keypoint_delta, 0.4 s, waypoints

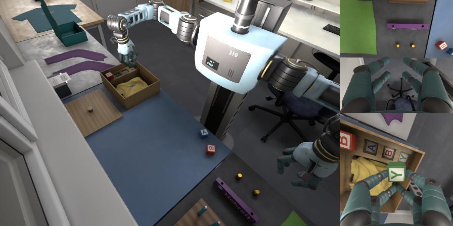R -190 584 824, 13 99 11, 49 -16 86, 28, tips 19 -22 131, 19 23 131, -19 5 130, -19 -5 130. L 376 494 185, -1 100 0, -65 0 76, 26, tips 19 21 131, 19 -21 131, -19 -21 131, -19 21 131. Base. Camera 716, 3 78 63, 100 -4 0

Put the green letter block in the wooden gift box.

R496511520504498521502501486t500515495i500476490m500481488r500519488 L500500500t500499500i500500500m500500500r500501500 B500500500
